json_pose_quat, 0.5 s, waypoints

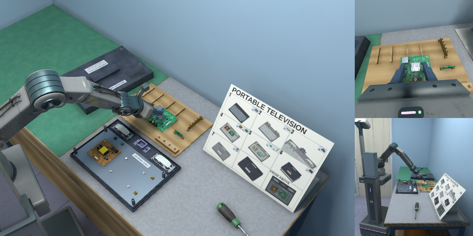R 32 -663 87, 14 -71 -69, -98 -21 2, 47. Base. Camera -960 -157 1286, 56 -35 -75, -53 -85 -1
{"arm": {"position": [0.032, -0.663, 0.087], "rotation": [0.255, 0.719, -0.573, 0.301], "gripper": 0.047}, "base": [0.000, 0.000, 0.000]}

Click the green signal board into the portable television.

{"arm": {"position": [0.032, -0.681, 0.036], "rotation": [0.261, 0.713, -0.580, 0.296]}}
